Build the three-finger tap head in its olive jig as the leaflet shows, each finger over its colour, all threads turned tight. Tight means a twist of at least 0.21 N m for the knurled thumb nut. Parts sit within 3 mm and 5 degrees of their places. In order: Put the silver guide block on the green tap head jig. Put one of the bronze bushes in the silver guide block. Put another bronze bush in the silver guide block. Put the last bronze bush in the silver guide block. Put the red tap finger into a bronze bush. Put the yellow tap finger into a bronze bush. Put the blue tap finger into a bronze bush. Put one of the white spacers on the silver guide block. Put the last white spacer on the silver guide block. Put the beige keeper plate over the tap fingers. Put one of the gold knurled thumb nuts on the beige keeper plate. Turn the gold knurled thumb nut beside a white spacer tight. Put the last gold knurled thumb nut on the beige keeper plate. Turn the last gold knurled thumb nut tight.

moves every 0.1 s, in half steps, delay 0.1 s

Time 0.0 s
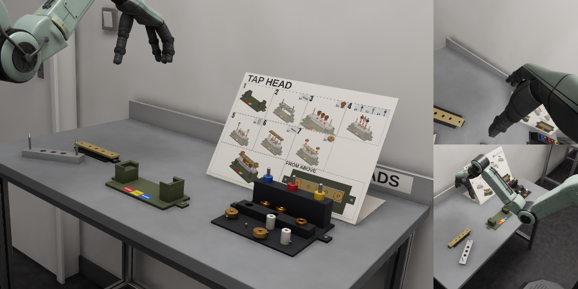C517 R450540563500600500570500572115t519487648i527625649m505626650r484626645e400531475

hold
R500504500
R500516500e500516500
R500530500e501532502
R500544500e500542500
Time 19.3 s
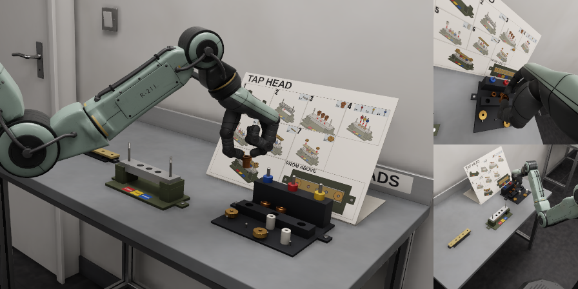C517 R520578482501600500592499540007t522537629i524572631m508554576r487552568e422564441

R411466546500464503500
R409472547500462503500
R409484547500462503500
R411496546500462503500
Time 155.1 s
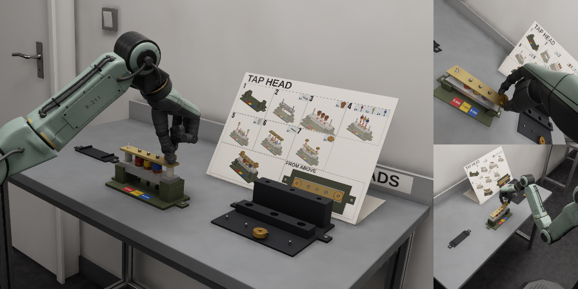C517 R478584500500600501561500579001t504543649i534572650m508554584r486549575e400573438

Rt512504498i494495497
Rt512505498i493495497
Rt512507497i494494497
Rt511508498i495493498
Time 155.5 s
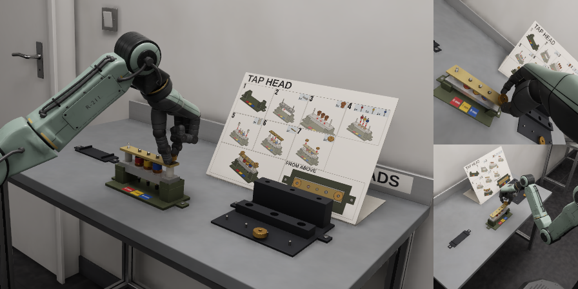C517 R478584500500600501561500579009t512538649i526576650m508554584r486549575e400573438

Ri497492498
Rt504499500i498501500
Rt502496500i499504500
R498500501t500496500i500504500
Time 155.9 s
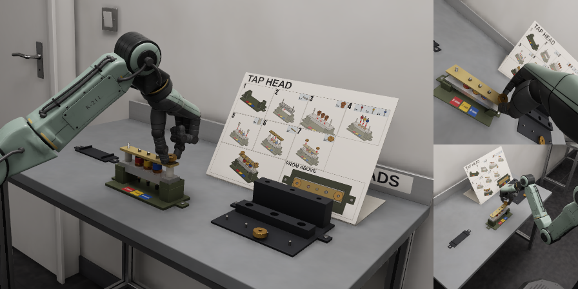C517 R478584500500600501561500579012t518535649i521579650m508554584r486549575e400573438

Rt495499500i505502500
Rt488503500i511498500
Rt485507500i515493500
Rt487509499i512492499
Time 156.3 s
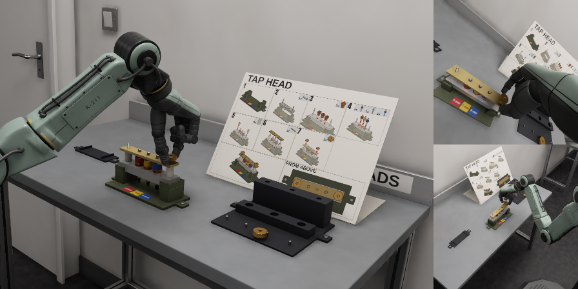C517 R478584500500600501561500579014t510534649i530580650m508554584r486549575e400573438

Rt495509499i505492499
Rt503509499i498491499
Rt508509499i495490498
Rt508505500i495493499
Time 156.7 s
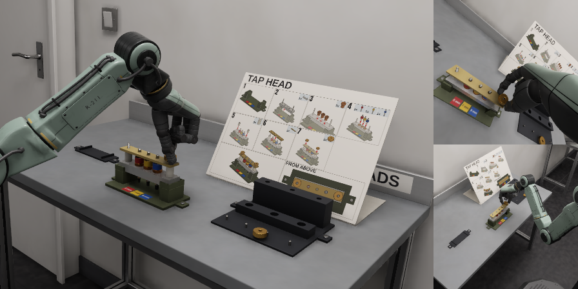C517 R478584500500600501561500579000t503544648i537570650m508554584r486549575e400573438

Rt508504500i495495498
Rt509504500i495495498
Rt509504499i494495497
Rt511504499i494495498
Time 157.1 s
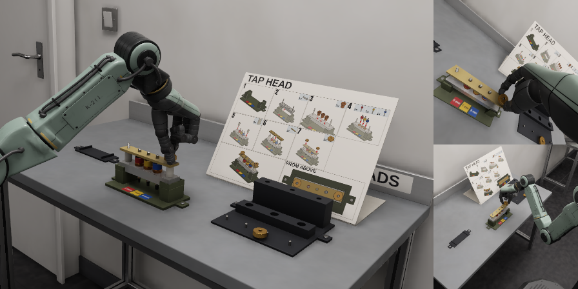C517 R478584500500600501561500579001t505543649i534572650m508554584r486549575e400573438

Rt511505498i493495497
Rt512506498i493494498
Rt511508498i494493498
Rt510509498i496492498
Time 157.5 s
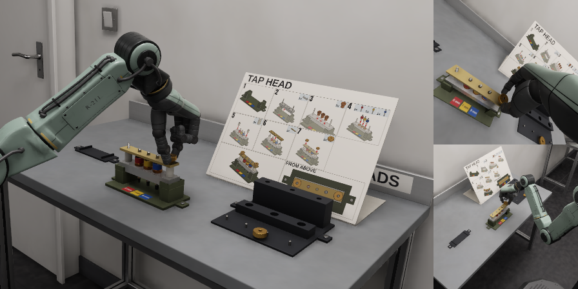C517 R478584500500600501561500579009t513537649i525577650m508554584r486549575e400573438

Rt505500499i497500499
Rt503497499i499503499
Rt501496500i500504500
Rt497498500i503503500
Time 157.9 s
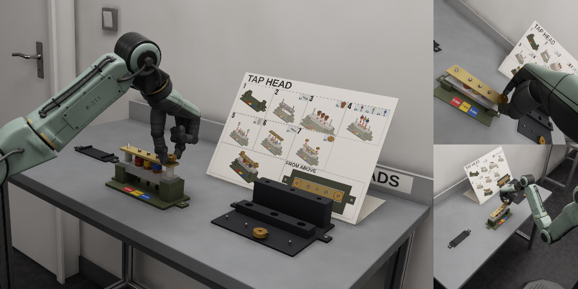C517 R478584500500600501561500579014t518534648i521580650m508554584r486549575e400573438

Rt490501500i509500500
Rt485506500i514495500
Rt486509500i514492500
Rt493509500i508491500
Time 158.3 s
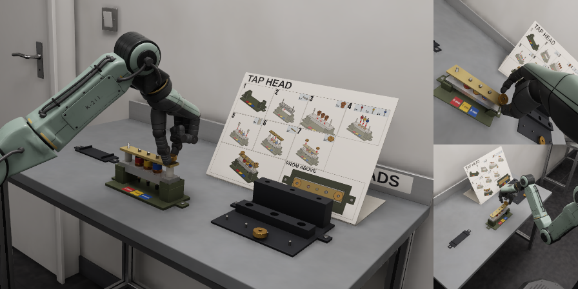C517 R478584500500600501561500579011t506536649i533578650m508554584r486549575e400573438

Rt501509499i500491499
Rt506509499i495491498
Rt507509499i494491498
Rt508505500i496494498
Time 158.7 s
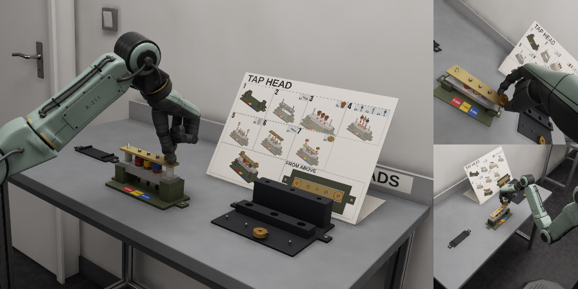C517 R478584500500600501561500579000t503544648i536570650m508554584r486549575e400573438

Rt509504500i496495498
Rt510504499i495495498
Rt511504499i494496498
Rt511504498i493495497
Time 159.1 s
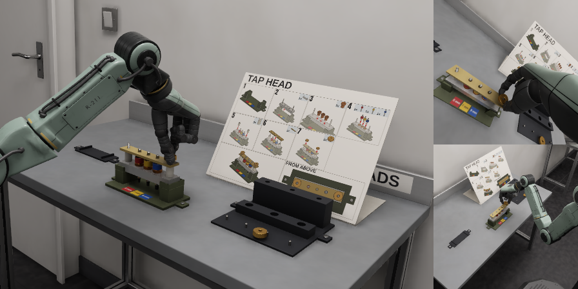C517 R478584500500600501561500579003t506542649i533573650m508554584r486549575e400573438

Rt512506498i493494497
Rt511507498i493493498
Rt511508498i495492498
Ri497492498
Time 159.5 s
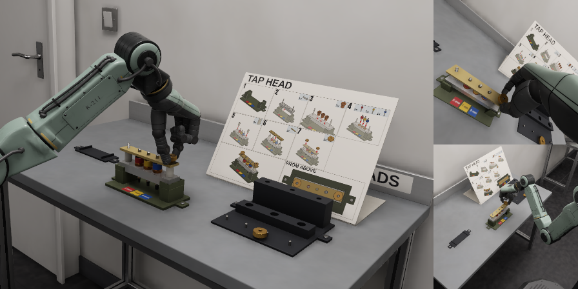C517 R478584500500600501561500579010t514537649i523577650m508554584r486549575e400573438

Rt503499499i498502499
Rt501496499i499504499
Rt499497500i501504500
Rt494499500i507501500
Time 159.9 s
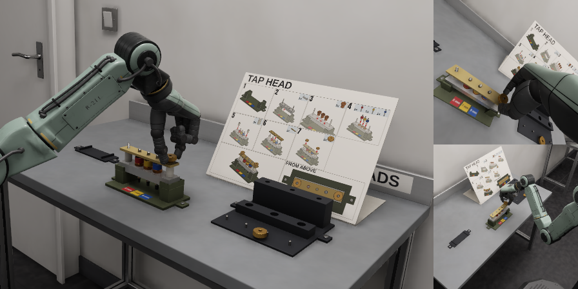C517 R478584500500600501561500579014t518534648i521580650m508554584r486549575e400573438

Rt487504500i513497500
Rt485508500i515493500
Rt489509500i510492500
Rt497509500i503492500
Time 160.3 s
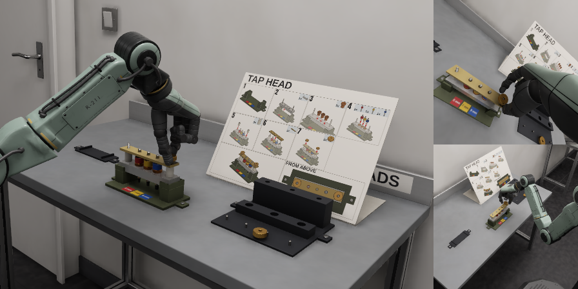C517 R478584500500600501561500579008t503538649i536576650m508554584r486549575e400573438

Rt505509499i497491498
Rt508509499i494490498
Rt508505500i495494499
Rt508504500
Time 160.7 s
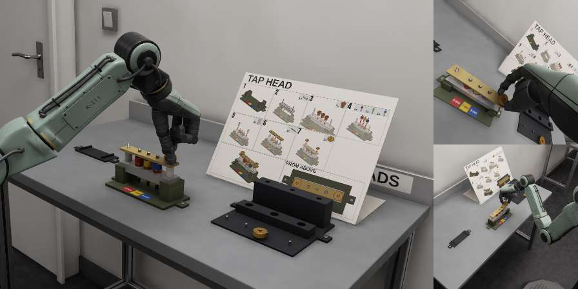C517 R478584500500600501561500579000t503544648i535570650m508554584r486549575e400573438

Rt509504500i496495498
Rt510504499i495495497
Rt511504498i493495497
Rt512505498i493495497
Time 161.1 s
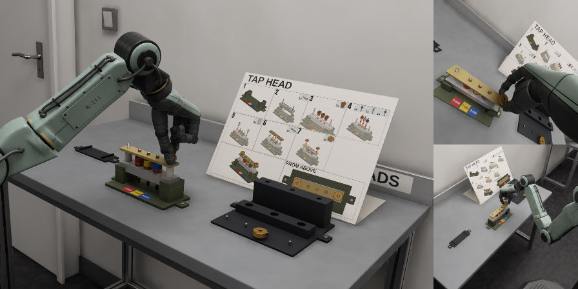C517 R478584500500600501561500579004t507541649i532573650m508554584r486549575e400573438

Rt512506498i493494498
Rt511508498i494493498
Rt510509498i496492498
Rt504500499i497501499
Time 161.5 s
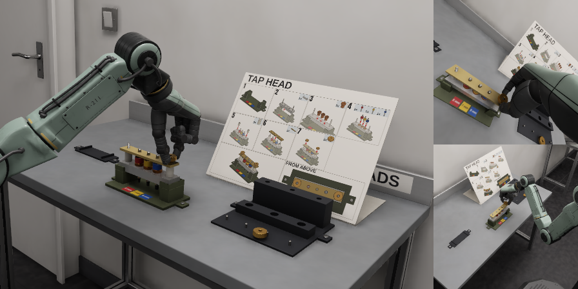C517 R478584500500600501561500579010t515537649i523577650m508554584r486549575e400573438

Rt502497499i499503499
Rt501496500i500504500
Rt497498500i505502500
R500500500t490501500i511499500
